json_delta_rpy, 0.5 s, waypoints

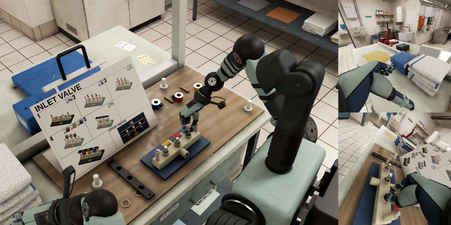R 427 -159 95, -16 19 -97, 62 78 5, 1, tips 13 30 104, 13 50 106, 6 38 55, -8 35 49. L 480 441 275, 63 -31 -71, -44 -90 0, 81, tips 13 10 103, 18 -89 104, 3 -90 105, -11 -90 102. Camera -71 648 1060, 43 -59 -68, -81 -59 0

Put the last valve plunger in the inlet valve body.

{"right": {"position": {"x": -0.1, "y": -0.1, "z": -4.3}, "rotation": {"roll": -0.1, "pitch": 0.0, "yaw": 0.0}, "grip": 0.00, "thumb": {"thumb_x": 0.8, "thumb_y": 7.3, "thumb_z": -2.2}, "index": {"index_x": 1.0, "index_y": -7.5, "index_z": -2.2}, "ring": {"ring_x": 0.0, "ring_y": 0.0, "ring_z": -0.1}}, "left": {"position": {"x": 0.1, "y": -0.1, "z": 0.0}}}
